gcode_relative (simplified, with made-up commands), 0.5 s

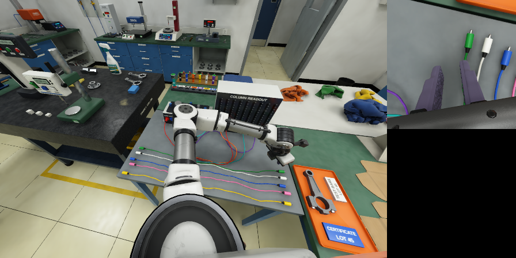R 530 -442 102, 9 -41 -91, -98 -20 -1, 24. Base. Camera 248 -6 672, 67 -5 -74, -8 -100 0

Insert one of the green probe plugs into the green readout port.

G91 G1 X-20.0 Y-38.4 Z-46.0 A0.4 B0.1 C-11.8 S23.7
